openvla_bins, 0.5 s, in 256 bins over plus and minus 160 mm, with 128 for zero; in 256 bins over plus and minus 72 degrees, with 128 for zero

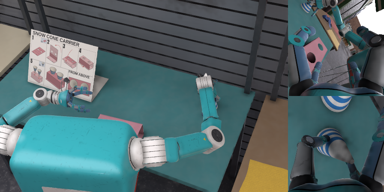R 330 10 1997, 26 30 92, 89 30 -35, 41, tips 0 -26 123, 93 0 111, 0 28 123, -92 0 112. L -266 17 1836, 99 5 -15, -3 -85 -53, 104, tips 0 59 123, 58 0 123, 0 -58 123, -58 0 123. Base. Camera 1536, -7 -69 -72

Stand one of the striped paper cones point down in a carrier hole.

113 78 70 131 112 144 51 128 129 128 122 128 132 128 128 128 132 128 132 138 101 116 129 128 128 210 128 128 128 128 128 128 128 128 128 128 128 128 128 128 128
